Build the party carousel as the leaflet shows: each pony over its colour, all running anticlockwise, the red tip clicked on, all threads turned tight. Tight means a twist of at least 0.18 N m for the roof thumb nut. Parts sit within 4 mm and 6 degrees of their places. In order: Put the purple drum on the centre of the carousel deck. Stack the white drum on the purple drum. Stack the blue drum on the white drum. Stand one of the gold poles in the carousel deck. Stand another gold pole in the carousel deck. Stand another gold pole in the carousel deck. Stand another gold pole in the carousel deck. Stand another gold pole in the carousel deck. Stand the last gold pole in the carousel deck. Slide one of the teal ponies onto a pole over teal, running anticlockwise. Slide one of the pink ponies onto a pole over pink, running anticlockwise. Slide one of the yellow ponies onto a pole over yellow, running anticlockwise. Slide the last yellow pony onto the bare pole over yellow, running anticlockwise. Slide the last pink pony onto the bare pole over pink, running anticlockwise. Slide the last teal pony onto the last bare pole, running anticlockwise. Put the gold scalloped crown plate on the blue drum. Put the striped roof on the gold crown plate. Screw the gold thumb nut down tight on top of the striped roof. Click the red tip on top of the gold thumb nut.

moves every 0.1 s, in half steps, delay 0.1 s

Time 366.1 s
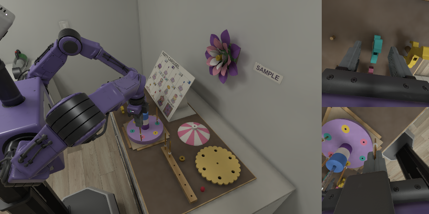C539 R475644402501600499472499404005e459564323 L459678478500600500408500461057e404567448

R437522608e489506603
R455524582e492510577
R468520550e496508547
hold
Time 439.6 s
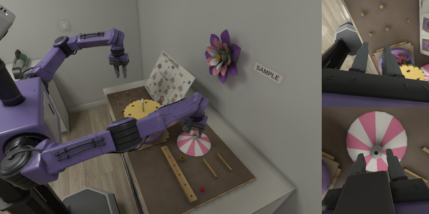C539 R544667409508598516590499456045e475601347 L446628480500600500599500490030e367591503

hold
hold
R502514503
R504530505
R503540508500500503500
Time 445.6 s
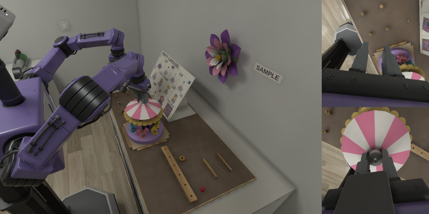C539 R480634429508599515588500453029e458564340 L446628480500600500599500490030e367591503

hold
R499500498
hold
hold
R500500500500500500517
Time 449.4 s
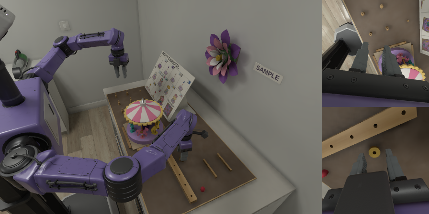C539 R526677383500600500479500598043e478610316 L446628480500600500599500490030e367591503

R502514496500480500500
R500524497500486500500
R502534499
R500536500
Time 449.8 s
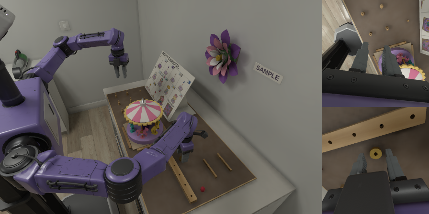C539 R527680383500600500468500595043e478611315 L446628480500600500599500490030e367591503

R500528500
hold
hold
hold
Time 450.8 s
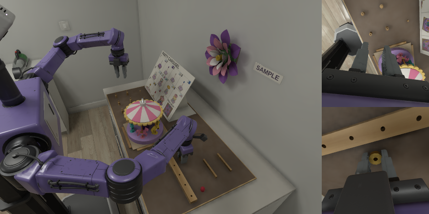C539 R527685383500600500468500595026e478613316 L446628480500600500599500490030e367591503

R497450505500496500500
R485418527500478500500e498472504
R473398549500456500500e500470520
R462392568500428500500
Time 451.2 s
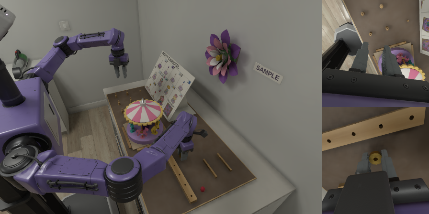C539 R526677384500600500464500593026e478610316 L446628480500600500599500490030e367591503

R455398576498410501500
R451408580498400501500
R446410581498396501500e499476560
R444412580500396500500e496480557
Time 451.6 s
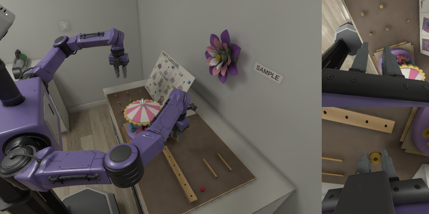C539 R519659397500600500423500564026e478604323 L446628480500600500599500490030e367591503

R440414578500396500500e493480559
R434416575500396500500e491480560
R429416571500396500500
R422416566500396500500
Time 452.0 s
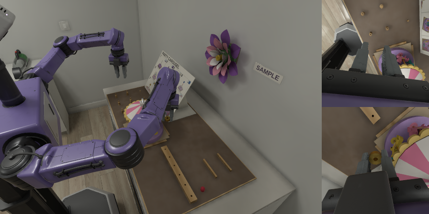C539 R508643411501600500400501503026e477600334 L446628480500600500599500490030e367591503

R415420560500398500500e487488554
R406430552500408500500e490508551
R401444545498424501500e490516551
R416470538498450501500e489510541
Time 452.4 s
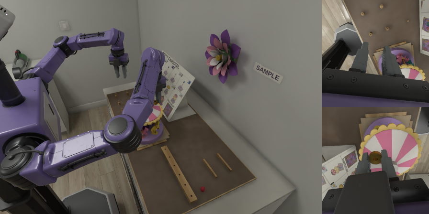C539 R492628423501600500418501442026e475597344 L446628480500600500599500490030e367591503

R436492532498474501500e490508533
R465504520e494502515
Re498504507
hold
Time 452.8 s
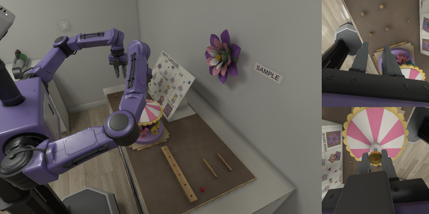C539 R480625429501600499434500425026e473599351 L446628480500600500599500490030e367591503

hold
hold
R500506500
R501512502
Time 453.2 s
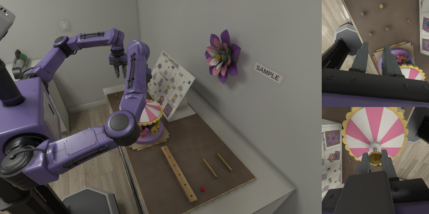C539 R479625429500600500434500425026e473599351 L446628480500600500599500490030e367591503

R501516502
R500514500
R499510498
hold
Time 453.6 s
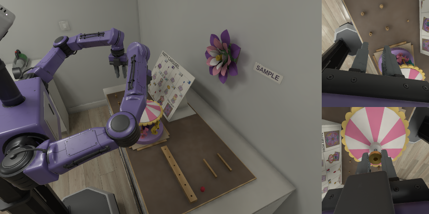C539 R480627429500600499434500425026e474601351 L446628480500600500599500490030e367591503

hold
hold
R500508500
R500516500
R500522500
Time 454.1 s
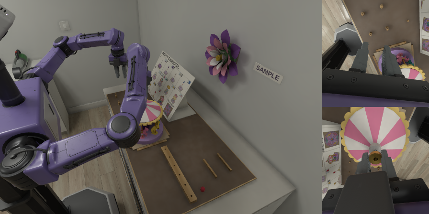C539 R479628429500600500434500425026e474602350 L446628480500600500599500490030e367591503

R500520500500504500500
R500514500500528500500
R500506500500558500500
R500504500500594500500e497468487
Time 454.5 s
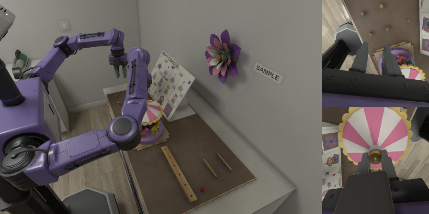C539 R479632429500600500430500429025e474603350 L446628480500600500599500490030e367591503

R500504500500620500500
R499504498500634500500e494458489
R497504500500638500500
R497504500500638500500
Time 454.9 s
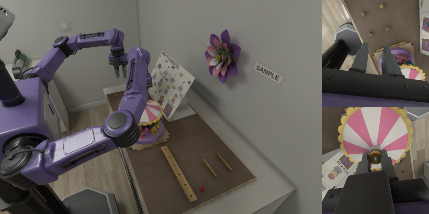C539 R480632429500600500401500488025e474596348 L446628480500600500599500490030e367591503

R497504500500638500500e487452493
R497504500500638500500
R497504500500638500500
R496504501500640500500e480456500
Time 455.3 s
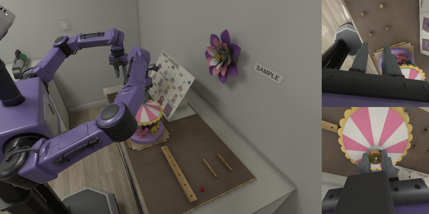C539 R480632429500600500426500568025e471587346 L446628480500600500599500490030e367591503

R497504502498640501500
R497504502498638501500
R497504502500638500500e472456504
R497504502500638500500
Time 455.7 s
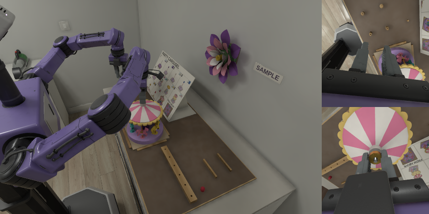C539 R480632429500600500504500600025e467579346 L446628480500600500599500490030e367591503

R497504502500640500500
R497504502500640500500e465458510
R498504504500640500500
R498504504500638500500
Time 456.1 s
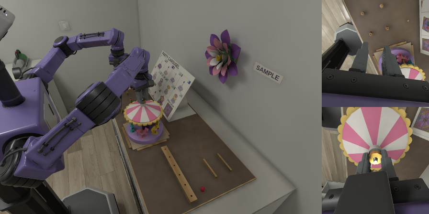C539 R480632429500600500579500561025e461571347 L446628480500600500599500490030e367591503

R498504504500638500500e460464517
R500504503500638500500
R500504503500640500500
R500504503500640500500
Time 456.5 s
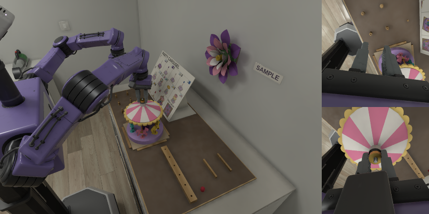C539 R480632429500600500598500479025e454564350 L446628480500600500599500490030e367591503

R500504503500640500500e453474524
R500504503502638499500
R501504502502638499500
R501504502500638500500
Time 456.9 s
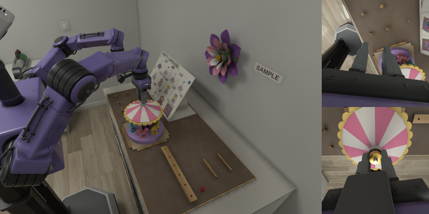C539 R479632429500600500547500412025e445559355 L446628480500600500599500490030e367591503

R501504502500638500500
R500504500500638500500e465494523
R500504500500636500500e483498511
R500504500500624500500e492500506
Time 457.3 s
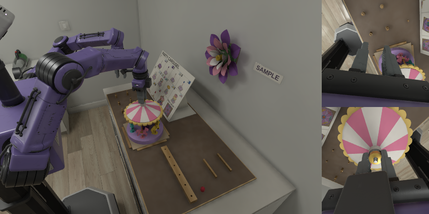C539 R479632429500600500463500407025e436557360 L446628480500600500599500490030e367591503

R500504500500604500500
R500504500500566500500
hold
hold
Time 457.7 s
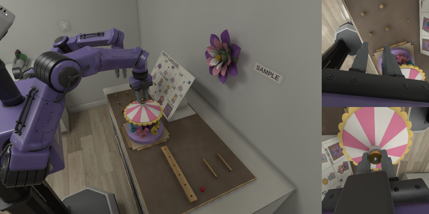C539 R480632429500600500414500449025e434557362 L446628480500600500599500490030e367591503

hold
R499506498499500498512
R499508498499496498500
R500508500500472500500
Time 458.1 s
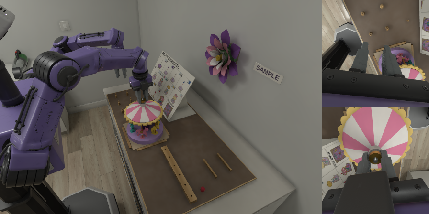C539 R480632429500600500412500452031e434557362 L446628480500600500599500490030e367591503

R498502501500440500500
R498500501500406500500
R500500500500382500500e546508471
R500498500500368500500
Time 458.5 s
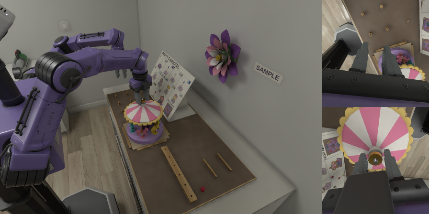C539 R479633429501600500431500427037e436557360 L446628480500600500599500490030e367591503

R502498499500362500500
R502498499500362500500
R500500500498362501500e553526471
R500500500498364501500
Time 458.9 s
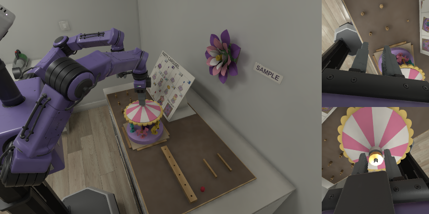C539 R479633429501600500509500400037e445559354 L446628480500600500599500490030e367591503

R500500500500364500500
R502500499500364500500e547534478
R500500500500362500500
R500498500500362500500
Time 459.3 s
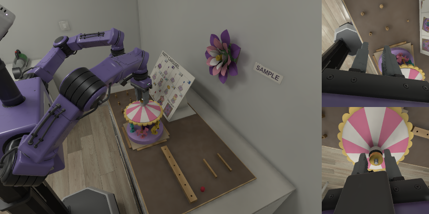C539 R479633429500600500582500443037e454564350 L446628480500600500599500490030e367591503

R500498500500362500500e542540485
R500500500500364500500
R500502500500364500500
R500502500500362500500e533546494
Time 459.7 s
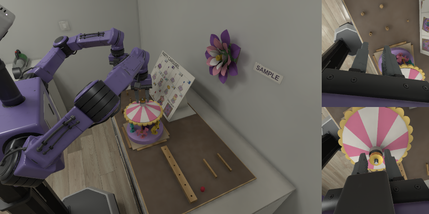C539 R479632429500600501597500526037e462572347 L446628480500600500599500490030e367591503

R500500500500362500500
R500500500500362500500e529550498
R500500500500364500500
R502500499500364500500e524550501
